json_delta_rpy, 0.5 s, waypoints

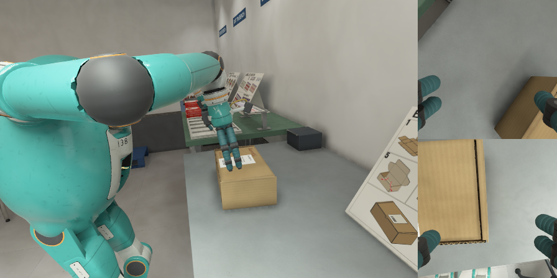R 469 -146 966, 17 0 -99, 2 -100 0, 93, tips 0 -55 145, 12 55 147, -12 55 147. L 459 249 961, 42 1 -91, 61 -75 28, 92, tips 0 55 145, 12 -54 147, -12 -54 147. Base. Camera 425 -733 1197, -2 96 -29, 100 -1 -9

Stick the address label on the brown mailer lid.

{"right": {"position": {"x": 4.0, "y": -92.4, "z": 14.9}, "rotation": {"roll": -0.2, "pitch": -5.3, "yaw": 0.1}, "grip": 0.73, "thumb": {"thumb_x": 0.0, "thumb_y": 0.0, "thumb_z": 0.1}, "index": {"index_x": 0.0, "index_y": 0.2, "index_z": 0.0}, "middle": {"middle_x": 0.0, "middle_y": -0.1, "middle_z": 0.1}}, "left": {"position": {"x": 0.1, "y": -0.1, "z": -0.6}, "rotation": {"roll": 0.1, "pitch": 0.0, "yaw": 0.0}, "thumb": {"thumb_x": 0.0, "thumb_y": -0.4, "thumb_z": 0.7}, "index": {"index_x": 0.0, "index_y": -0.4, "index_z": 0.0}, "middle": {"middle_x": 0.0, "middle_y": -0.4, "middle_z": 0.0}}, "base": {"forward": 0.1, "left": 0.0, "turn_left": 0.0}}
